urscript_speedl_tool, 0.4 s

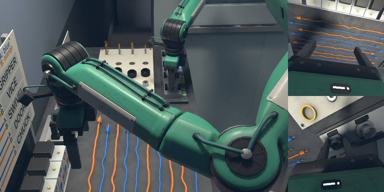R 90 753 1135, -1 100 1, 26 0 97, 39. L -157 559 595, 0 100 0, 1 0 100, 110. Base. Camera 1676, -1 59 81, 100 2 0

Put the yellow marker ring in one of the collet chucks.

speedl(in_tool([0.035, -0.023, -0.069, 0.02, 0.00, 0.00]), a=5) # right
rq_move(135) # right
speedl(in_tool([0.000, 0.000, 0.000, 0.00, 0.00, 0.00]), a=5) # left
rq_move(0) # left
set_base([0.000, 0.000, 0.000])
